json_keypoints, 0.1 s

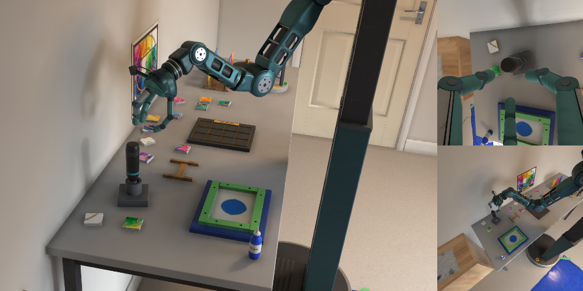R 470 434 253, 28 32 -91, -41 -81 -41, 54, tips 0 -35 152, 31 18 152, -31 18 152. Base. Camera -21 1681 916, 19 -86 -48, -96 -25 8
{"arm": {"points": [436.8, 395.7, 362.3, 485.5, 463.8, 268.7, 455.1, 403.4, 238.3], "thumb": [0.0, -35.4, 152.1], "index": [30.5, 17.6, 152.0], "middle": [-30.7, 17.7, 152.3]}, "base": [0.0, 0.0, 0.000]}

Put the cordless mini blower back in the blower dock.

{"done": true}
